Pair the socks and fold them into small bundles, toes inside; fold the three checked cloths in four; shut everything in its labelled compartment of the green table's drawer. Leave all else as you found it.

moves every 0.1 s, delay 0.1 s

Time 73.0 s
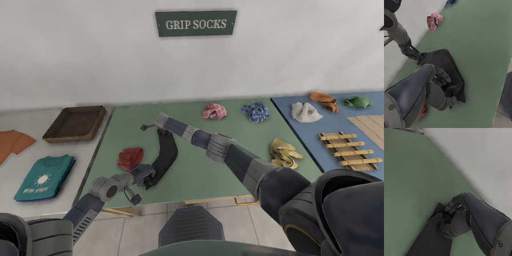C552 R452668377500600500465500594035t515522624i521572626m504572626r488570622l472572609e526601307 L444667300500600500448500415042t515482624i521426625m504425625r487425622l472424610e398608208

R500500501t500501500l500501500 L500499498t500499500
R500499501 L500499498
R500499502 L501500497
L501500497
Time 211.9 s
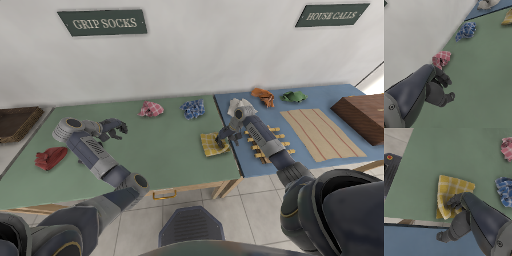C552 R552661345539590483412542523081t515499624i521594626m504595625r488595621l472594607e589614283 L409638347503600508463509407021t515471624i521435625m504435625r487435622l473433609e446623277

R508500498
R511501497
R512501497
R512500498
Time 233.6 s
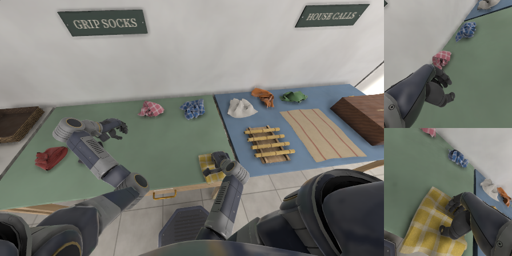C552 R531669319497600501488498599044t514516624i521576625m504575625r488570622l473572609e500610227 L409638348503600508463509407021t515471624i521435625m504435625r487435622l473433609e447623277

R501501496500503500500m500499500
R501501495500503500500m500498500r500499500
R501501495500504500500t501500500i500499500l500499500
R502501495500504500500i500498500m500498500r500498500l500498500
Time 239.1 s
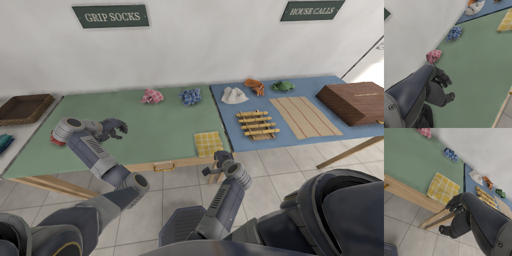C552 R532658315496600505499495600047t515516625i521578625m504578625r487578622l472580610e491599226 L409638348503600509463509407021t515471624i521435625m504435625r487435622l473432609e446623278

hold
hold
hold
hold
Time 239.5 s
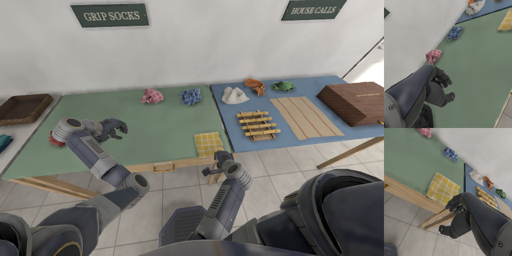C552 R532658315496600505499495600047t515516625i521578625m504578625r487578622l472580610e491599225 L409638348503600508463509407021t515471624i521435625m504435625r487435622l473432609e447623278

hold
hold
Rt500502500i500499500m500499500r500499500l500501500
R501500501501498502500t500505499r500497500l500498500
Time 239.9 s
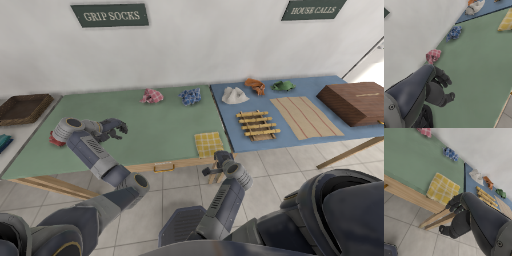C552 R532658315496600505499495600046t515516625i521578625m504578625r487578622l472580610e491599225 L409638348503600508463509407021t515471624i521435625m504435625r487435622l473432609e447623277

R502500504501495505500t500509499i500497500m500498500
R503500507502493507500t500503500i500499500m500499500
R503501509503491509500t500498500i500499500m500499500
R503502509503490510500
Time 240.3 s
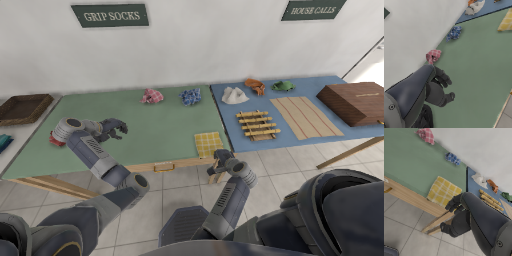C552 R532658317488599507492492599039t515522624i521576625m504576625r487575622l472578610e495605227 L409638348503600508463509407021t515471624i521435625m504435625r487435622l473432609e447623277

R503501509503489510500
R503501509503489510500e524526518
R503502508503490511500
R502503507503490511500
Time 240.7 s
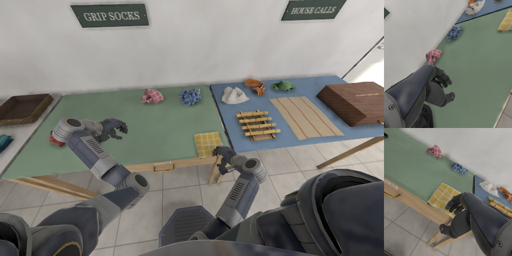C552 R532659322472596508477485596042t515519624i521576625m504576625r487575622l472578610e506618234 L409638348503600508463509407021t515471624i521435625m504435625r487435622l473432609e446623277

R502503505503489510500
R502503503503489510500
R502503502503491510500
R502503500506496506500
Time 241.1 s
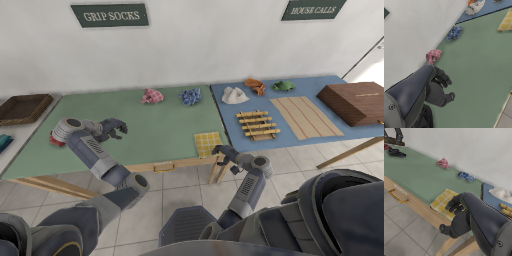C552 R532660324457590506465477591042t515519624i521576625m504576625r487575622l472578610e517626239 L409638348503600508463509407021t515471624i521435625m504435625r487435622l473432609e446623277

R501503498510501502500
R498504497512505500500
R497505497513507499500e471483498
R498505496513507498500e472482499
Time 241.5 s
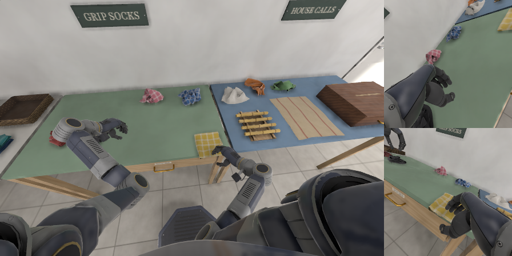C552 R532661324454586521468462587042t515519624i521576625m504576625r487575622l472578610e514624240 L409638348503600508463509407021t515471624i521435625m504435625r487435622l473432609e446623277

R498505496513508498500
R498506496512508498500
R497507496512507498500
R496508496513507498500
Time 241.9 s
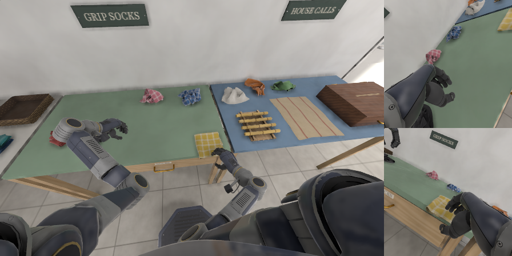C552 R531664324460582542476447581042t515519624i521576625m504576625r487575622l472578610e503617239 L409638348503600508463509407021t515471624i521435625m504435625r487435622l473432609e447623277

R496508495513507498500
R496509495513507498500
R495509495513507498500
R495509494513507498500
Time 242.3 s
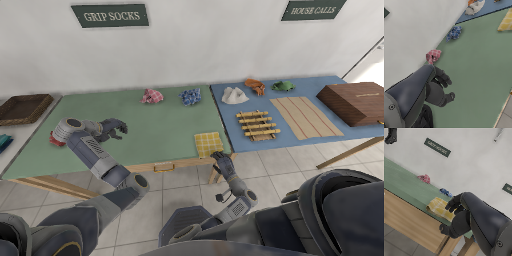C552 R529668323468572562483432571042t515519624i521576625m504576625r487575622l472578610e498612239 L409638348503600508463509407021t515471624i521435625m504435625r487435622l473432609e447623277

R495510494513507498500e495497508
R495510494512507498500
R495510494511507498500
R496508494510505499500
